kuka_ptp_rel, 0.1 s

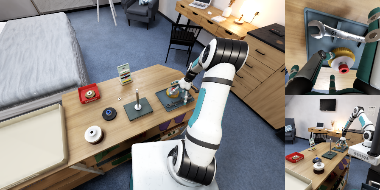R joints 22 42 99 8 39 -97, 577 -183 48, 3 8 -100, 36 93 9, 119, tips 0 -1 142, 111 -36 130, 60 82 141, -60 82 141, -110 -35 130. Torso joints 724. Base. Head -5 54. Camera 16 179 821, 59 -6 -81, -9 -100 0

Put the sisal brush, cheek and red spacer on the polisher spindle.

PTP_REL {A1 -0.01, A2 0.98, A3 -0.34, A4 0.12, A5 -0.64, A6 -0.15}
GRIP(119.4)
